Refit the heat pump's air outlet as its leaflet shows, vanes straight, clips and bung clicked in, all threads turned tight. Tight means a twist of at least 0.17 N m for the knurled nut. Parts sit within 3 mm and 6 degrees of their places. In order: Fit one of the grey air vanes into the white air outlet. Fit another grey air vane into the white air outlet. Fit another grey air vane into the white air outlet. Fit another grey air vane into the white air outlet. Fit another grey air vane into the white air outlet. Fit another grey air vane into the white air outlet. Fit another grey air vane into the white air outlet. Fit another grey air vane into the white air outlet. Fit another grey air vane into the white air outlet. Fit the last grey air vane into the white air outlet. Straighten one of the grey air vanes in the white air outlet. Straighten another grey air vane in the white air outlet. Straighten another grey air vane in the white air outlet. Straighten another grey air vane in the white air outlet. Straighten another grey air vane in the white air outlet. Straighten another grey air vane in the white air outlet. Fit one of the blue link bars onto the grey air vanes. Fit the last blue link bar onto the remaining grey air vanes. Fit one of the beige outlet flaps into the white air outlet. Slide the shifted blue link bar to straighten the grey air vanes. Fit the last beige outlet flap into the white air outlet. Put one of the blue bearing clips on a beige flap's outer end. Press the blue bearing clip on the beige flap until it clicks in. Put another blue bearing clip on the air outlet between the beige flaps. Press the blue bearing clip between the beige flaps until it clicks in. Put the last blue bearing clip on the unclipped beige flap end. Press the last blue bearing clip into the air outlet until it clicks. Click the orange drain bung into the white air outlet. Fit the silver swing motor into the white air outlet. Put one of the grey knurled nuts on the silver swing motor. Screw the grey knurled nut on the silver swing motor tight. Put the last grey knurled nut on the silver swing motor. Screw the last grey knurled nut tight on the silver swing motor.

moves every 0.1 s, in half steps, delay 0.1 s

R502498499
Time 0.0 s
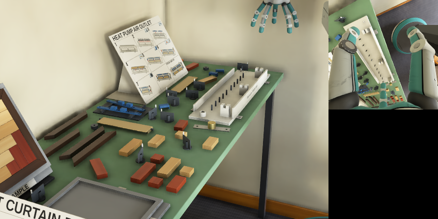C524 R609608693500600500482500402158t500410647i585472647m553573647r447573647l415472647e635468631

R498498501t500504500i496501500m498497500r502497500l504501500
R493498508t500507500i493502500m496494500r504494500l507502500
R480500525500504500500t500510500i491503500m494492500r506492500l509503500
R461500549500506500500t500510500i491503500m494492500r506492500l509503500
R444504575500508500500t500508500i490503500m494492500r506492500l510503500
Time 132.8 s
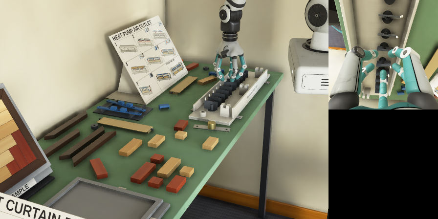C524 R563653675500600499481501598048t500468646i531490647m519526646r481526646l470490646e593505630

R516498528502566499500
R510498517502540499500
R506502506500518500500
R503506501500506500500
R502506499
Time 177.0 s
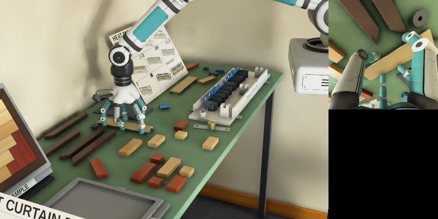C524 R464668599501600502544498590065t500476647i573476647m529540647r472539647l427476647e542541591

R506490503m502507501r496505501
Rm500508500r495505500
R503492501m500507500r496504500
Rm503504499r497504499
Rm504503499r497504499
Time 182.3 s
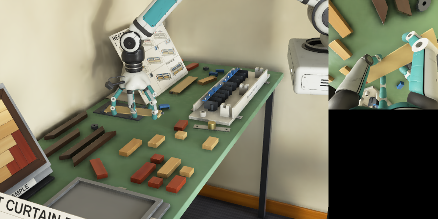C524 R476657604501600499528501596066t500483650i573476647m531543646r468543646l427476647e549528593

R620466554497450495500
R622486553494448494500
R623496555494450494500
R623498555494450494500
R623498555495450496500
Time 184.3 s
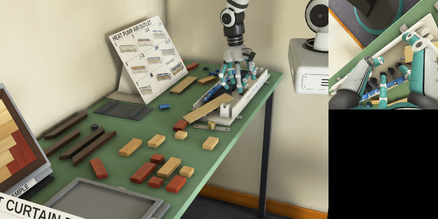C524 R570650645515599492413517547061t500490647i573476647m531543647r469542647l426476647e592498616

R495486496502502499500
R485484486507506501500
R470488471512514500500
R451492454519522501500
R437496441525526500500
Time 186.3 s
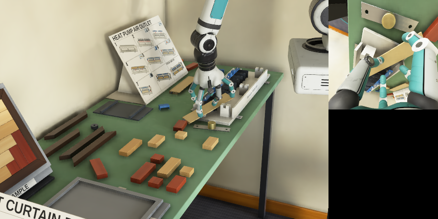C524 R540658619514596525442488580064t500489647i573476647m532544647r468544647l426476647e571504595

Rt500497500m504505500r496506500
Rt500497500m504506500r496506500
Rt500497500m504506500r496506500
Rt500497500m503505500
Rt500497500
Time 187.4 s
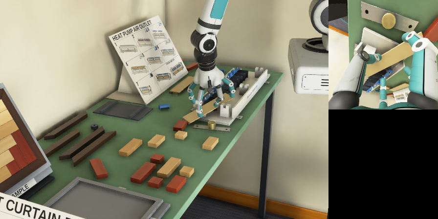C524 R540658619514596525442488580087t500479646i573476647m539554647r461554647l426476647e571504595

R501504502501502502500
R501510502502504503500
R501516502502502503500t500499500
R502520503502502503500
R504522507
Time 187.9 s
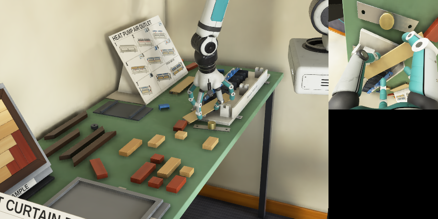C524 R540661619513596526444485582089t500476647i573476647m539554647r461554647l426476647e568506595

R504520507
R506516506
R505512504
R502506503
R501502502
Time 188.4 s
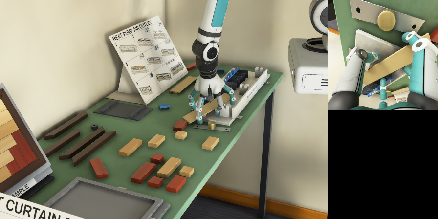C524 R540665620512596526444485582089t500476647i573476647m539554647r461554647l426476647e565509597

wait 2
Rt500502500m499499500r501499500
Rt500504500m496494500r504494500
hold
Rt500504500m496494500r504494500
Rt500504500m496494500r504495500
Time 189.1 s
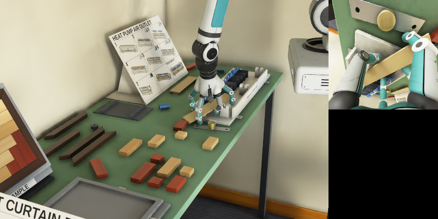C524 R540665620512596526444485582079t500479647i573476647m536550647r464549647l426476647e565509597

Rt500504500m496494500r504495500
Rt500504500r503496500
Rt500504500r502497500
Rt500504500r503496500
Rt500505500r503495500
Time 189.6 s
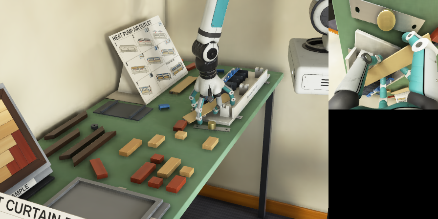C524 R540665620512596526444485582068t500484647i573476647m532544647r467545647l426476647e565509597

Rt500505499m499498499r504495499
Rt500505499m498497499
Rt500506499
Rt500506499m498496500r503495500
R503498501t500506498r502495500
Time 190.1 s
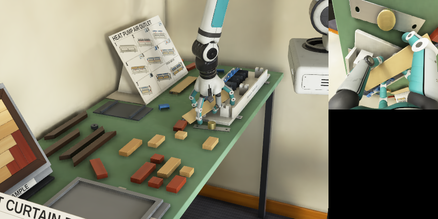C524 R540665620512596526444485582060t500490648i573476647m530542646r469543647l426476647e565509597

R503494501t500504497m501500501
R502488499t500498499m502502500r502496499
R502482499t500498499m502503500r501497499
R503480501t500498499m501502500r501499499
R503478501t500497500r500502500
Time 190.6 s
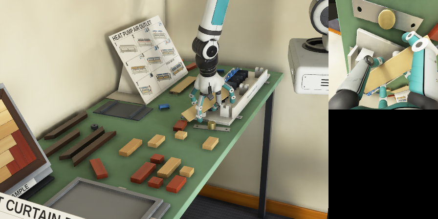C524 R540662620512596526444485582060t500490646i573476647m531543647r470540646l426476647e567507596

R503480501t500496501r499503500
Rt500498502m500499500
Rt500503500
Rt500505499
Rt500505499
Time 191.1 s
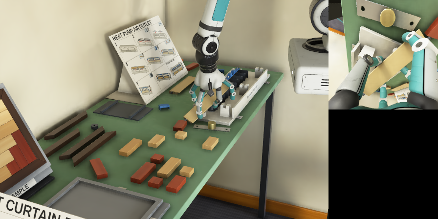C524 R541660620512596526444485582063t500489647i573476647m532543647r469543646l426476647e569505596

R503496501t500500499i498501500m499500500l502501500
R503488501i494502500m499500500l506502500
R503474501497500502500i491503500m500499500l509503500
R501456502491500505500i490503500m500499500l510503500
R504444503485500506500i490503500l510503500
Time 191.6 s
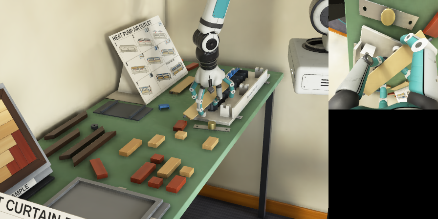C524 R541656620511596524444486582063t500488646i567478647m531544647r469543646l433478647e572503595

R505448504478500510500i489504500l511503500
R502462503473500513500i489504500l511503500
R502482503475500512500i489504500l511504500
R502494503480500509500i489504500l511504500
R501498502487500505500t500499500i489504500l511504500
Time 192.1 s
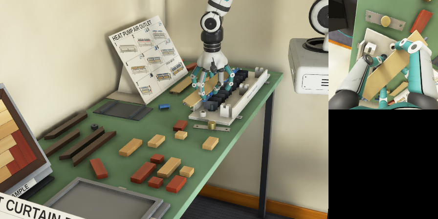C524 R541647620502600505445497584063t500488646i551483647m531543647r469543646l449483647e585495598

R501498502493500504500i489504500l512504500
Rl508502500
Rt500485501i487504500m487482500r511484501l511503500
Rt500476501i495502500m490486500r509487501l505501500
Rt500478501i498501500m493490500r507490500l502501500
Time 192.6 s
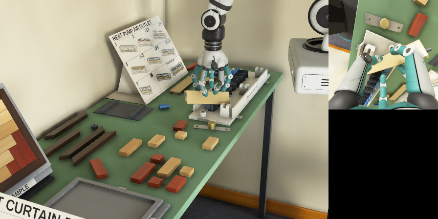C524 R540647620500600500445500584055t500475647i535489647m523532647r476534647l465488647e586495600

Rt500489499
Rt500496499
hold
hold
R500498500499500498500t500502500i498500500m499498500r501499500l502501500
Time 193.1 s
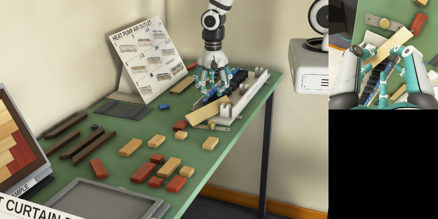C524 R540647620500600500445500584059t500463647i536489647m522530647r478531647l464488647e586495600

R497498499495500496500i497501499m498497499r502498499l503501499
R487500498490498490500t500505498i492502497m495493497r505494497l508502497
R476500495484498484500t500501500i499500500m499499500r501498500l501500500
R467500494479498480500
R464500493476496474500
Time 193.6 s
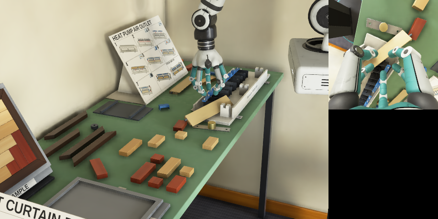C524 R536647619511599489445515582052t500466646i532489646m520527646r480528646l468489646e579500603

R461498492474496474500
R461498492474496474500
R463500491474496474500
R463504491474496474500
R463512491473498476500
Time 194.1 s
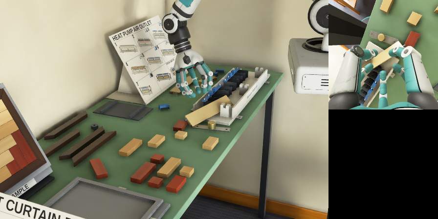C524 R526647616536587467450548572053t500465647i533489647m520528647r479528646l467489647e564515610

R466524492477498479500
R474542494481498483500
R485556497487500489500
R495548498493500495500
R500528500
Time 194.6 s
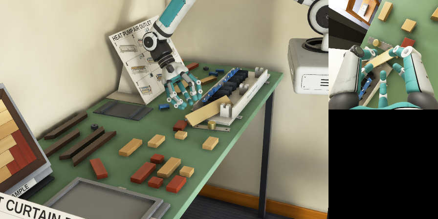C524 R520657614548576455457565563053t500465647i533489647m520528647r479528646l467489647e553532614

R502510499
hold
hold
hold
R503502498503500501500t500503500i497501500m498497500r502498500l503501500
R504506495t500507500i493502500m496494500r504495500l507502500
